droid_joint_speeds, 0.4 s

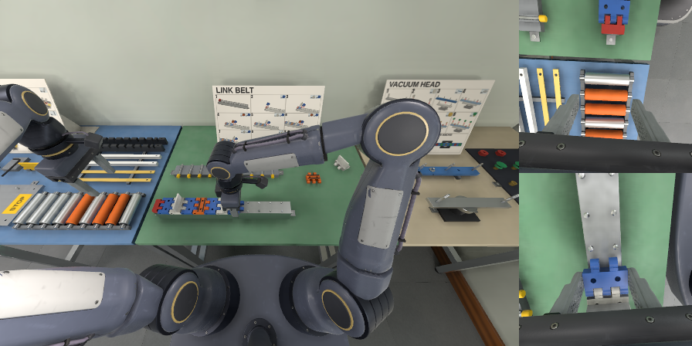R joints -23 41 40 103 -38 68 -9, 309 79 66, 0 0 -100, -100 0 0, 55. L joints -10 -5 -33 93 -21 83 65, 320 439 190, 0 0 -100, -100 4 0, 67. Torso joints 435. Base. Head 0 53. Camera 46 1 590, 60 0 -80, 0 -100 0

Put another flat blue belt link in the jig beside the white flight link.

[0.00, 0.00, 0.00, 0.00, 0.00, 0.00, 0.00, 0.39, 0.00, 0.00, 0.00, 0.00, 0.00, 0.00, 0.00, 0.39, 0.000, 0.000, 0.000, 0.000, 0.00, 0.00]
